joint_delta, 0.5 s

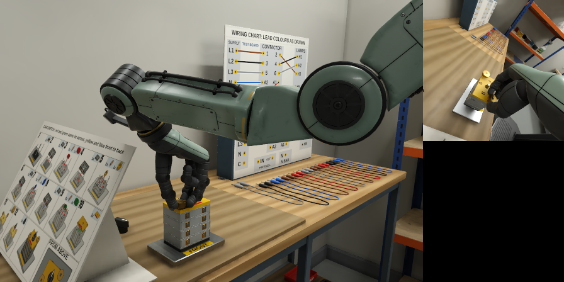R joints -43 39 58 -36 -110 107, 597 318 142, 2 0 -100, 31 -95 1, 17, tips 18 38 148, 31 74 149, 7 74 149, -14 52 68. Torso joints 796. Base. Camera -62 516 399, 91 -37 -19, -37 -93 2

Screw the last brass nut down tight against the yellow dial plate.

R503511482508491517505t501498500i500502500m500503500r500500500 B500500500
